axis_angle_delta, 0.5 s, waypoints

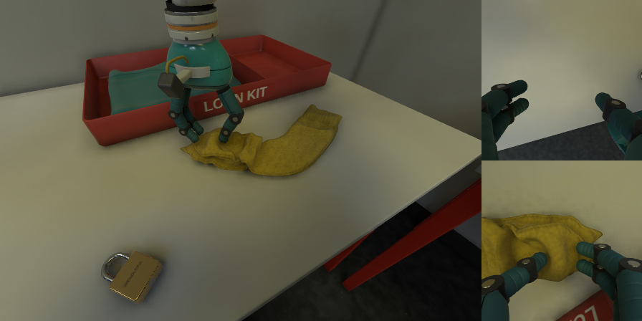R 421 -191 835, 0 -1 -100, 81 58 -1, 33, tips 0 -26 146, 12 25 147, -12 25 147. L 425 219 987, 15 -10 -98, -52 -85 1, 78, tips 0 48 146, 12 -47 147, -12 -47 147. Base. Head -40 45. Camera 170 -52 1046, 54 -46 -71, -64 -77 0

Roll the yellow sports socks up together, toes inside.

right position: 0.0 0.0 -2.2; rotation: -0.80 0.59 0.13 0.2; gripper: 3.4; thumb: 0.0 0.0 0.0; index: 0.0 0.0 0.0; middle: 0.0 0.0 0.0
left position: 0.0 0.0 0.0; gripper: 7.8; thumb: 0.0 0.0 0.0; index: 0.0 0.0 0.0; middle: 0.0 0.0 0.0
base: 0.0 0.0 0.0
